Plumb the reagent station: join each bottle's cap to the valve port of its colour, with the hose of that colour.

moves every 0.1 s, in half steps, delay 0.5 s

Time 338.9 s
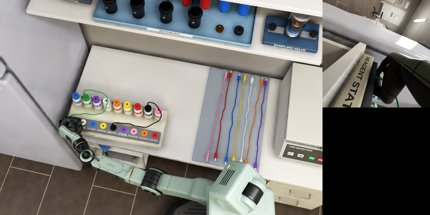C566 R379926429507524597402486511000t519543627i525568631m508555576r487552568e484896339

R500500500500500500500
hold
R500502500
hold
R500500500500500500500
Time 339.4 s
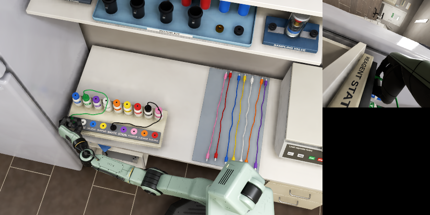C566 R379926429507524597401487511000t520543627i525568631m508555576r487552568e484897339

hold
hold
hold
Rt503517492i503482489
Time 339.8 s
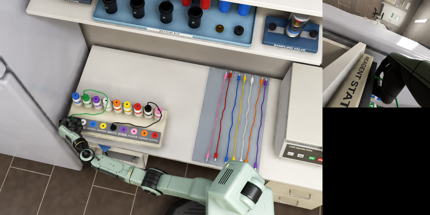C566 R379926429507524597401487510000t520543627i525568631m508555576r487552568e484897339

R502506500500502498500t501505498i501494497
R504508499501502496500t500499500i500499500
R504508501i500500499
Ri500500499
Rt501499500i500500499
R502504500t501497500i500502500
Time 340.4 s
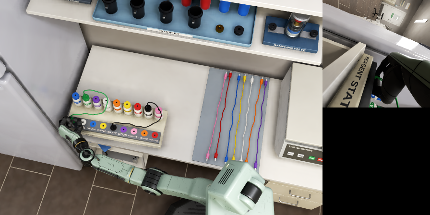C566 R379926429507524597401487511000t520542627i525568631m508555576r487552568e484897339

Rt501492502i499507499m500499504r500498504
Rt501494501i499507499m500499507r500499506
Rt501498501m500500507r500499506
Ri499501500m500500507r500499506
